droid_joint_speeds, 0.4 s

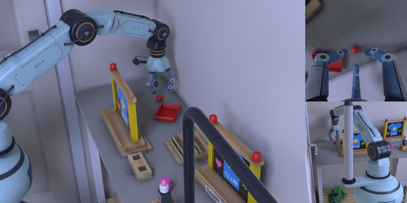R joints -18 52 54 -3 65 -11, 605 210 61, -1 1 -100, 86 51 0, 48, tips 0 -32 147, 28 16 147, -28 16 147. Torso joints 220. Base. Camera 58 -1476 1100, 25 81 -53, 95 -32 -5

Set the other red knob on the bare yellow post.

[0.00, 0.04, -0.01, 0.00, -0.03, 0.00, 0.74, 0.000, 0.012, 0.001, -0.013, -0.008, -0.001, 0.013, -0.007, 0.000, 0.000, 0.000, 0.000, 0.000]
